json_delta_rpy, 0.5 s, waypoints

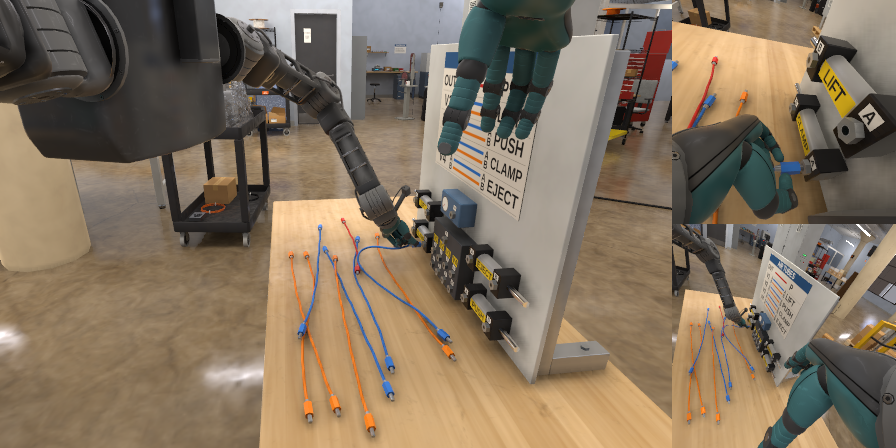R 512 -243 513, -17 7 -98, 39 92 0, 96, tips 15 -12 123, 21 106 124, 4 106 125, -13 107 122. L 446 481 53, 70 5 -71, 40 -85 34, 9, tips 17 -30 106, 18 -64 108, 6 -43 74, -10 -40 66. Base. Camera 478 -629 575, -22 90 -38, 97 24 0

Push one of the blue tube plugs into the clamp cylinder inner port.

{"right": {"position": {"x": 0.2, "y": 0.1, "z": 0.2}, "thumb": {"thumb_x": -0.1, "thumb_y": 0.1, "thumb_z": 0.0}}, "left": {"position": {"x": -5.1, "y": -1.9, "z": -7.2}, "rotation": {"roll": 0.4, "pitch": -1.0, "yaw": -4.1}, "thumb": {"thumb_x": 0.2, "thumb_y": 0.2, "thumb_z": -0.3}, "index": {"index_x": 0.0, "index_y": 0.5, "index_z": -0.1}, "middle": {"middle_x": -0.1, "middle_y": -0.2, "middle_z": 0.3}, "ring": {"ring_x": 0.0, "ring_y": -0.2, "ring_z": 0.2}}}
